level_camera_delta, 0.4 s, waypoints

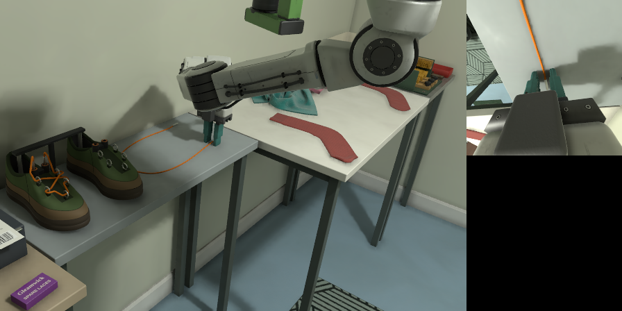R 2 651 1314, 0 100 0, -86 0 51, 24. Camera 664, 5 47 88, 99 -10 0

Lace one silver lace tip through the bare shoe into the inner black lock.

R500501501500500500476
